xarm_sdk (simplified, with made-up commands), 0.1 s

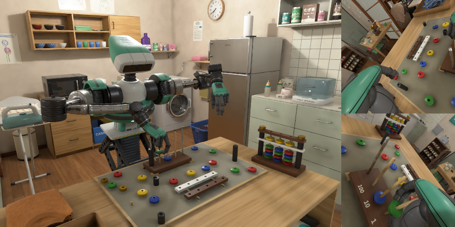R 436 -59 97, 0 1 -100, 83 55 1, 35, tips 15 21 124, 24 70 126, 6 72 125, -10 42 56, -22 42 51. L 473 267 243, 0 0 -100, -87 49 0, 96, tips 15 12 123, 24 -105 124, 6 -106 125, -10 -40 67, -21 -39 59. Base. Camera 1298 -607 557, -78 56 -27, 59 81 -2
right.set_servo_cartesian([436.4, -58.6, 97.3, 179.5, -0.3, 123.4])
right.set_gripper_position(314)
right.move_thumb(14.9, 20.7, 124.5)
right.move_index(24.0, 70.4, 125.5)
right.move_middle(6.1, 71.9, 125.4)
right.move_ring(-10.0, 42.2, 56.2)
right.move_little(-21.8, 41.7, 51.0)
left.set_servo_cartesian([473.2, 267.0, 242.5, 180.0, -0.2, -119.5])
left.set_gripper_position(850)
left.move_thumb(15.1, 12.3, 123.0)
left.move_index(23.9, -105.4, 124.3)
left.move_middle(5.9, -106.2, 125.3)
left.move_ring(-9.6, -39.9, 66.6)
left.move_little(-21.4, -39.3, 59.2)
base.move(0.0, 0.0, 0.0)

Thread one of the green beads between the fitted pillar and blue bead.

right.set_servo_cartesian([436.6, -58.5, 104.9, 179.5, -0.3, 123.4])
right.set_gripper_position(403)
right.move_thumb(14.9, 13.7, 124.5)
right.move_index(24.0, 79.4, 125.5)
right.move_middle(6.1, 79.9, 125.4)
right.move_ring(-10.0, 42.2, 59.2)
right.move_little(-20.8, 39.7, 53.0)
left.move_thumb(15.0, 12.0, 123.1)
left.move_index(23.1, -105.7, 124.2)
left.move_little(-21.2, -39.4, 59.2)
base.move(0.1, 0.0, 0.0)
